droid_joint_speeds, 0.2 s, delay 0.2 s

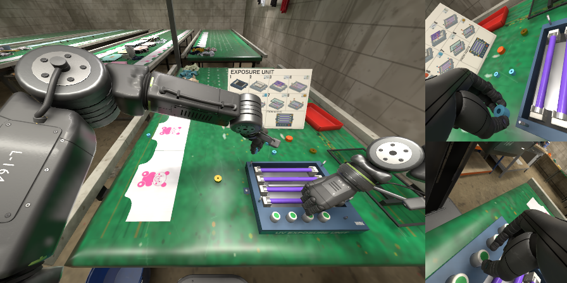R joints 8 107 -15 133 137 -63 -81, 289 -265 86, 0 0 -100, -26 97 0, 8, tips 13 23 104, 13 52 105, 6 36 62, -9 34 56, -18 33 50. L joints 116 4 -108 97 82 -49 61, 474 -146 131, 0 0 -100, -77 64 0, 10, tips 12 -27 104, 19 -49 106, 5 -49 105, -9 -36 47, -18 -35 42. Torso joints 594. Base. Head 0 42. Camera 137 -2 471, 74 0 -67, 0 -100 0

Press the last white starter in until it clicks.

[-0.05, -0.04, -0.05, -0.01, -0.07, 0.04, -0.03, 1.00, 0.000, 0.011, 0.000, -0.001, -0.006, 0.001, 0.000, 0.000, 0.000, 0.000, 0.000, 0.000, 0.000, 0.000, 0.000, 0.00, 0.00, 0.00, 0.00, 0.00, 0.00, 0.00, 1.00, 0.000, 0.000, 0.000, 0.000, 0.000, 0.000, 0.000, 0.000, 0.000, 0.000, 0.000, 0.000, 0.000, 0.000, 0.000, 0.000, 0.000, 0.000, 0.00, 0.00, 0.00]
